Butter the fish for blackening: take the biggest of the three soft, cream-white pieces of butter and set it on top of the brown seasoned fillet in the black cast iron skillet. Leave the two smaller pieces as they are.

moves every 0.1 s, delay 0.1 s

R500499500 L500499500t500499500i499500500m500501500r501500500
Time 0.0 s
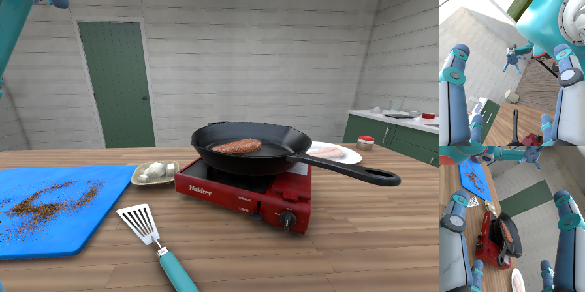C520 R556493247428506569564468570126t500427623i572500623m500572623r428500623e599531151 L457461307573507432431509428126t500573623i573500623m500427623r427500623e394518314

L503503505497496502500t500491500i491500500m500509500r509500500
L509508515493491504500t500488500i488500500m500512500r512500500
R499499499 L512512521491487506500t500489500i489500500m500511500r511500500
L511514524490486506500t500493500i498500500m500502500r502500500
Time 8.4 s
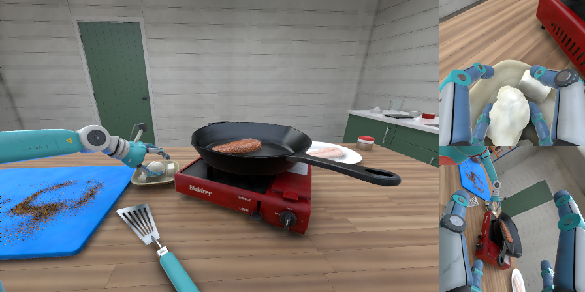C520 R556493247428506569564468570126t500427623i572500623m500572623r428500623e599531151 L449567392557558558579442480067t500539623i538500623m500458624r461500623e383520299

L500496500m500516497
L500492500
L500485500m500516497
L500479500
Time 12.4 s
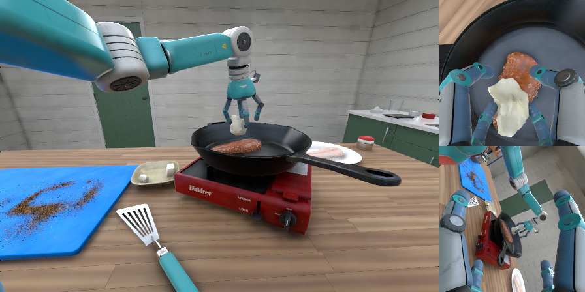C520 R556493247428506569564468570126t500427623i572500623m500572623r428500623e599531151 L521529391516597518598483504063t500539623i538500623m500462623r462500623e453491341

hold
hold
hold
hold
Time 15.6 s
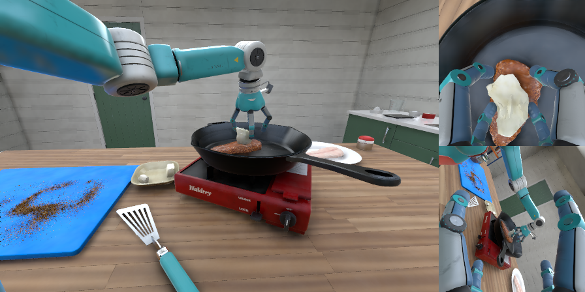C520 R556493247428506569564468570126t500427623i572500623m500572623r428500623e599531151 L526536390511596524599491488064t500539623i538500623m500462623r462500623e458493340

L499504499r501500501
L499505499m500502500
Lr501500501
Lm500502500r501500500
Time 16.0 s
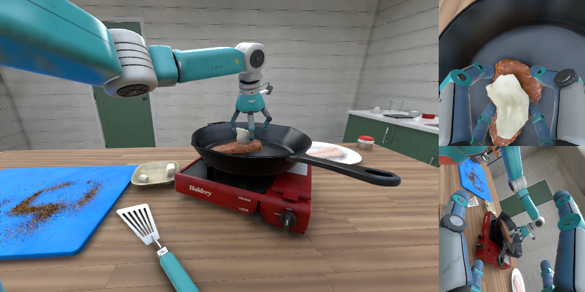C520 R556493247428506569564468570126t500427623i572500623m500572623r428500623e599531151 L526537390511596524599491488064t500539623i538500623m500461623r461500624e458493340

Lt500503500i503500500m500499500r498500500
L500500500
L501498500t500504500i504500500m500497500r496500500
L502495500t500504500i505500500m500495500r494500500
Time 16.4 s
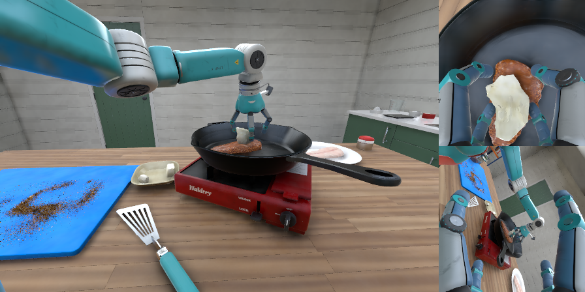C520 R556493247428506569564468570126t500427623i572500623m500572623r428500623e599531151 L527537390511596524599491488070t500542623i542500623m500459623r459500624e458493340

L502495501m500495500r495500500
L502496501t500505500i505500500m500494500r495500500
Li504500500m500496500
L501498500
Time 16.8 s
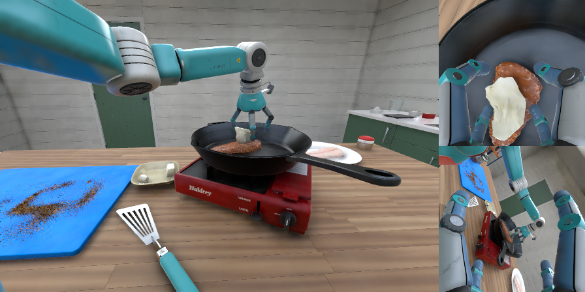C520 R556493247428506569564468570126t500427623i572500623m500572623r428500623e599531151 L527537391511596524599491488080t500547623i546500623m500453623r454500624e460492340

L500498500
hold
hold
L500498500t500504500i504500500m500496500r496500500
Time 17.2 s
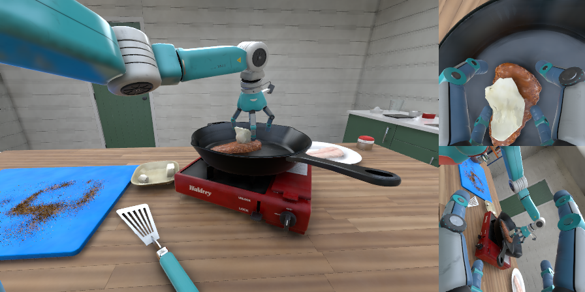C520 R556493247428506569564468570126t500427623i572500623m500572623r428500623e599531151 L528536391511596524599491488082t500548623i547500623m500453623r453500624e460492340

L501498501
L502498501t500506500i507500500m500493500r493500500
L501498501
L500498501
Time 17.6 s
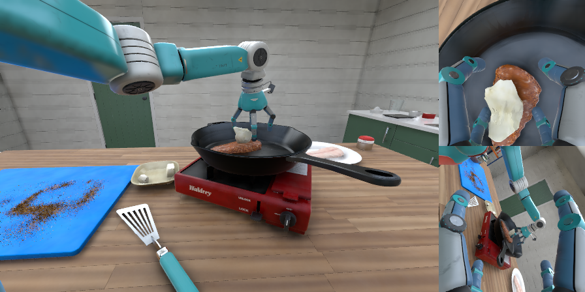C520 R556493247428506569564468570126t500427623i572500623m500572623r428500623e599531151 L528536391511596524599491488093t500553623i553500623m500447623r447500624e461492340

L500498500
hold
hold
hold
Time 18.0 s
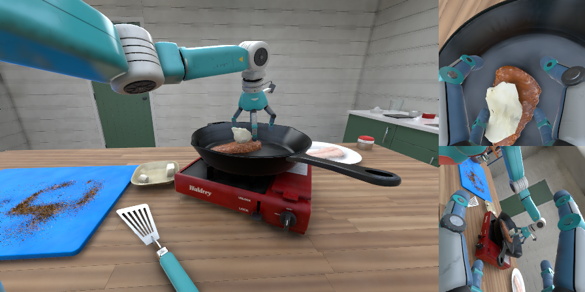C520 R556493247428506569564468570126t500427623i572500623m500572623r428500623e599531151 L529536391511596524599491488095t500554623i555500623m500446623r446500624e461492340

L497497499499503496500t500498500i497500500m500502500r502500500
L495496499497506493500t500492500i492500500m500508500r507500500
L493496499495507491500t500495500i496500500m500503500r502500500
L494496498495507491500i495500500m500505500r504500500e486508501
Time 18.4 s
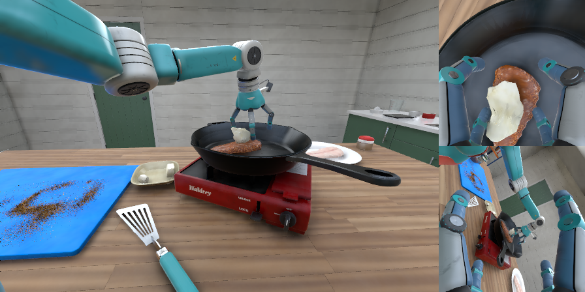C520 R556493247428506569564468570126t500427623i572500623m500572623r428500623e599531151 L527535391521596519597482482085t500549623i550500623m500450623r449500624e456493340

L495497498495507491500m500503500r504500500
L495498499495507491500t500499500i495500500m500505500
L494497500495507491500t500498500i496500500m500504500r504500500
L494498500495507492500t500497500i495500500m500505500r504500500
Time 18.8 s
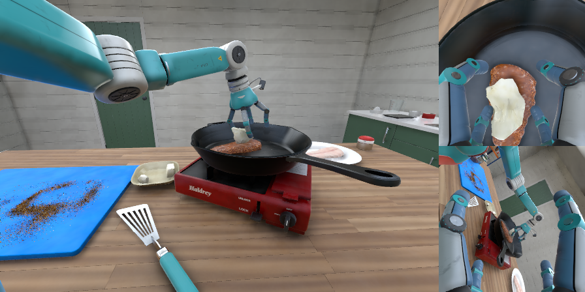C520 R556493247428506569564468570126t500427623i572500623m500572623r428500623e599531151 L525535391537593507590466473079t500548623i545500623m500455623r454500624e451496341

L496499500497504495500t500497500i496500500m500504500r504500500
L497500499t500496500i495500500m500505500r505500500
L497499499t500495500i495500500m500504500r505500500
L498499500t500495500r505500500
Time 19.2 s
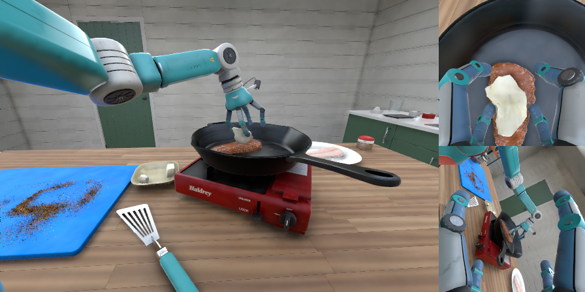C520 R556493247428506569564468570126t500427623i572500623m500572623r428500623e599531151 L524535391540592505589463472070t500543623i541500623m500460623r458500624e449497341

Lt500497500i498500500m500502500r502500500
L499499499t500490498i486500497m500515497r515500497
Lt500498500i499500500m500501500r501500500
Lm500498500
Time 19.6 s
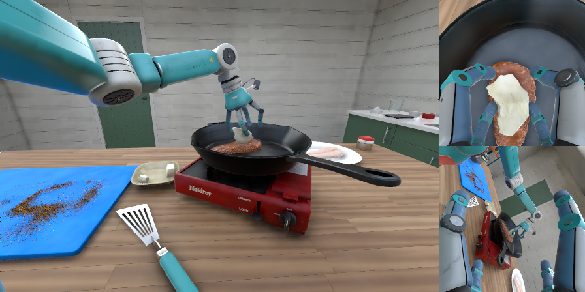C520 R556493247428506569564468570126t500427623i572500623m500572623r428500623e599531151 L524535391540592505589463472061t500537623i534500622m500463623r461500624e449497340

hold
Lr500500499
Li502500500
hold
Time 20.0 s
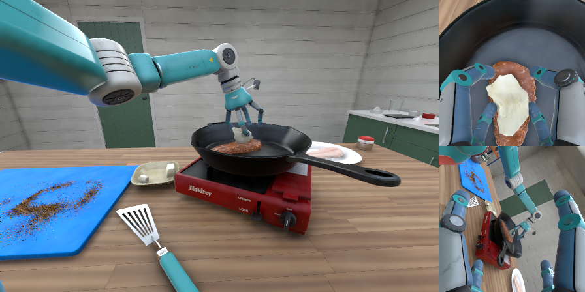C520 R556493247428506569564468570126t500427623i572500623m500572623r428500623e599531151 L524535391540592505589463472064t500538623i538500623m500461623r461500623e449497341

hold
L500496500499500498500
L500494500497500497500
L500495500493499493500r500500501
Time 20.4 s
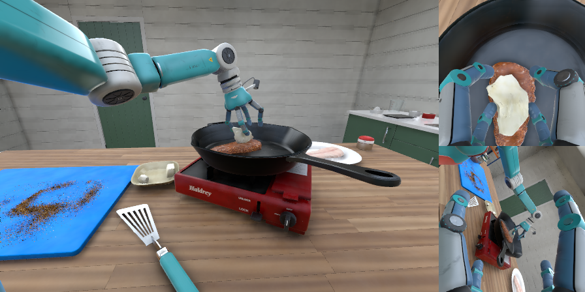C520 R556493247428506569564468570126t500427623i572500623m500572623r428500623e599531151 L524534391542591503588461473064t500538623i539500623m500461623r461500623e449496341

L500496500490497490500
L499499500489497488500
L500500500489497488500m500500501
L500501500489497488500
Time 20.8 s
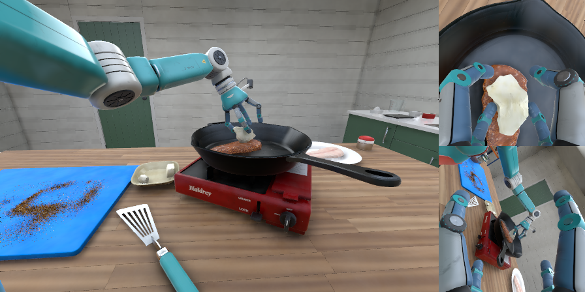C520 R556493247428506569564468570126t500427623i572500623m500572623r428500623e599531151 L525534391558581490580441486064t500539623i539500623m500461623r462500624e449499340

L500502500490497489500
L500504500493498492500
L500504500496499496500
L500503499
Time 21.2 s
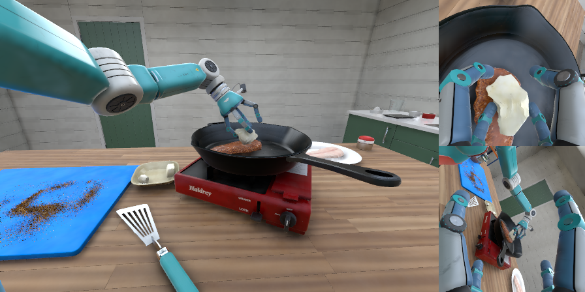C520 R556493247428506569564468570126t500427623i572500623m500572623r428500623e599531151 L525535391566574484574433493064t500539623i539500623m500461624r461500624e449501339

Lm500500499r501500499
L499500500500500500500
L499500500
hold
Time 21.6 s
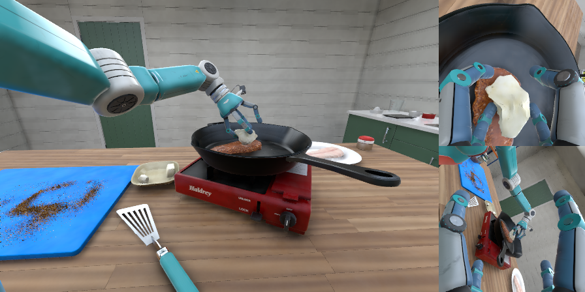C520 R556493247428506569564468570126t500427623i572500623m500572623r428500623e599531151 L525536391566573484574433494064t500539623i539500623m500461623r460500623e450501339

Lt500504500i504500500m500497500r498500500
L500498500m500496500
L501497501t500504500i504500500m500496500r497500500
L502496502t500504500i505500500m500495500r495500500
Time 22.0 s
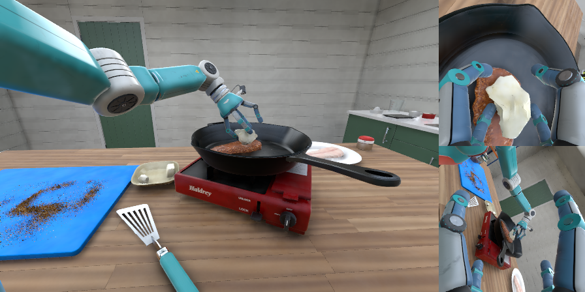C520 R556493247428506569564468570126t500427623i572500623m500572623r428500623e599531151 L526535391566574484574433494072t500543623i542500623m500458623r458500623e450500339

L502495501t500504500r495500500
L501495501t500506500i506500500m500494500r493500500
L501495501t500504500i504500500m500496500
L501495501t500507500i507500500m500493500r491500500
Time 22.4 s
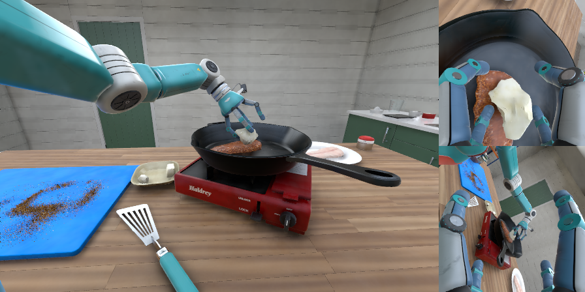C520 R556493247428506569564468570126t500427623i572500623m500572623r428500623e599531151 L526534392566573484574433494083t500548623i548500623m500452623r451500623e452499339

L501495501t500505500r491500500
hold
L500498500r496500500
hold
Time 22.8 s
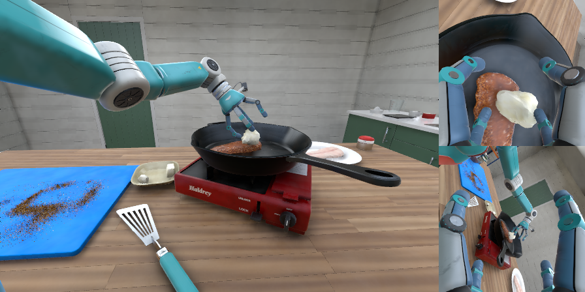C520 R556493247428506569564468570126t500427623i572500623m500572623r428500623e599531151 L527534392566574484574433494092t500553623i552500623m500448623r444500623e453498340

hold
Lr501500500
hold
Lr502500500
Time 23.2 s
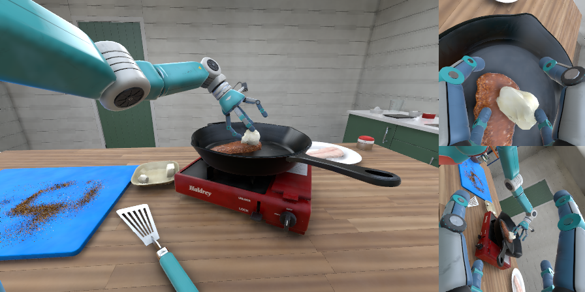C520 R556493247428506569564468570126t500427623i572500623m500572623r428500623e599531151 L527534392566574484574433494092t500553623i552500623m500448623r444500623e453498340

Lr502500500
Lr503500500
hold
hold
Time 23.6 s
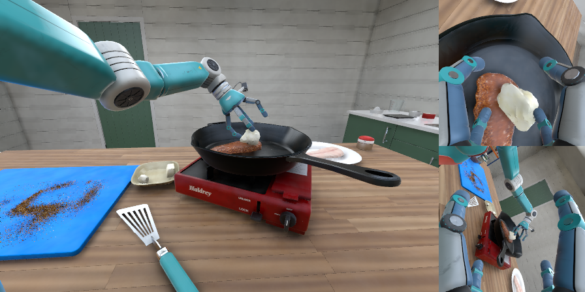C520 R556493247428506569564468570126t500427623i572500623m500572623r428500623e599531151 L527533392566573484574433494092t500553623i552500623m500448623r446500623e453498340

L498498501
L497498503
L497499504
L497500505
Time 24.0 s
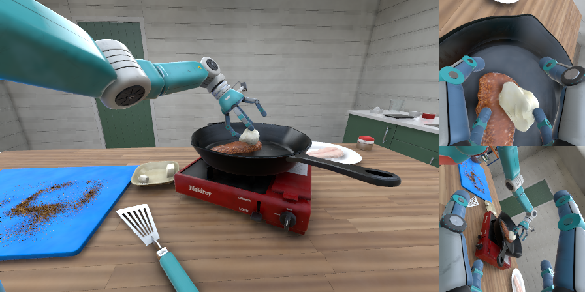C520 R556493247428506569564468570126t500427623i572500623m500572623r428500623e599531151 L526533394566573484574433494092t500553623i552500623m500448623r446500623e454497340

L496500505
L496499505
Lr502500500
hold
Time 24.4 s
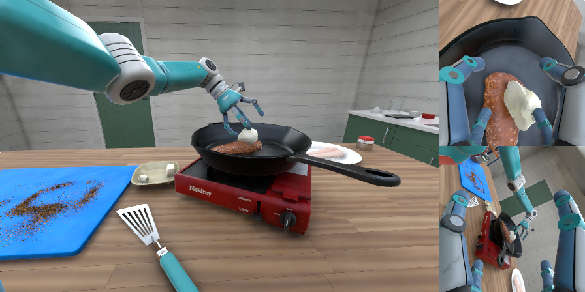C520 R556493247428506569564468570126t500427623i572500623m500572623r428500623e599531151 L525533396566573484574433494092t500553623i552500623m500448623r446500623e456495340

Lr503500500
hold
Lt500497499i498500500m500502500r504500500
L498499500502499501500t500493500i489500500m500511500r511500500
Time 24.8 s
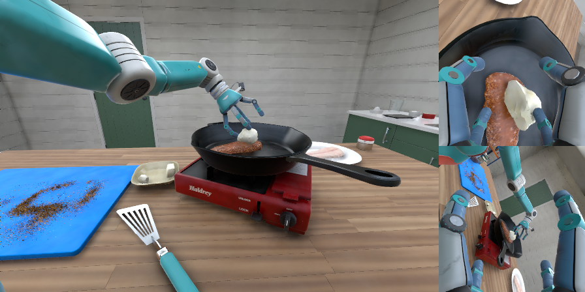C520 R556493247428506569564468570126t500427623i572500623m500572623r428500623e599531151 L525533396566574484574433494089t500551623i552500623m500449623r447500623e456495340

L495498501504499502500t500498500i496500500m500504500r504500500
L492497501506500502500t500495500i491500500m500509500r510500500
L492497501508500503500t500485498i479500496m500521496r524500497
L492498501508499503500t500498500i499500500m500501500r503500501
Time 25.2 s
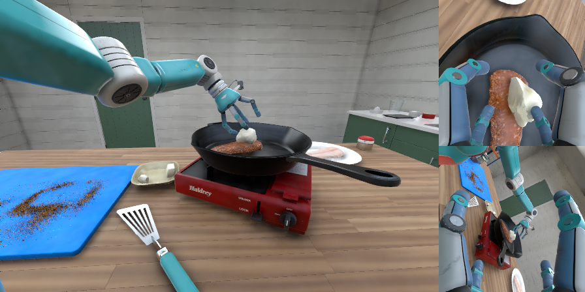C520 R556493247428506569564468570126t500427623i572500623m500572623r428500623e599531151 L522533396563577490576436489070t500543623i540500623m500460622r457500622e450497340

L492498502509499503500t500499500i499500500m500501500r501500500
L491500502509499504500i508500502m500492502r494500502
L491501502509499504500i500500501m500500501r500500501
L492501502508500504500t500495499i492500499m500508499r509500499
